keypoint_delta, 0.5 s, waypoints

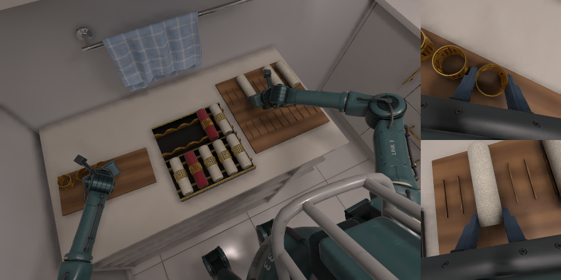R 189 859 619, -24 82 52, 91 0 42, 38. L -391 860 311, -38 77 52, 81 0 58, 45. Base. Camera 893, 0 90 44, 100 0 0

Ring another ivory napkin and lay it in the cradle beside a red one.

R499453494507499502485499496 L509426514527513485547527498 B500500500
